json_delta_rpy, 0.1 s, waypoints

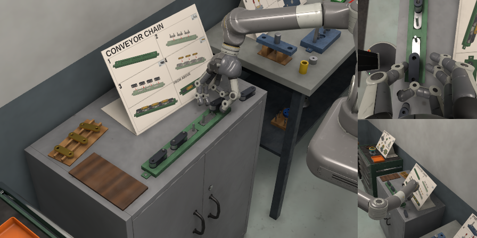R 554 -97 47, -1 47 -88, 99 -13 -8, 40, tips 0 -34 176, 30 39 178, 0 30 178, -30 -25 119. Base. Camera -52 1139 1210, 39 -63 -67, -85 -52 0

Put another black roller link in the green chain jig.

{"arm": {"position": {"x": -2.2, "y": 15.1, "z": 10.0}, "rotation": {"roll": -4.3, "pitch": -4.2, "yaw": 0.1}, "grip": 0.26, "thumb": {"thumb_x": 0.0, "thumb_y": 0.6, "thumb_z": -0.2}, "index": {"index_x": 0.0, "index_y": -0.1, "index_z": -0.1}, "ring": {"ring_x": 0.0, "ring_y": -0.1, "ring_z": 0.8}}, "base": {"forward": -0.4, "left": 0.0, "turn_left": 0.0}}
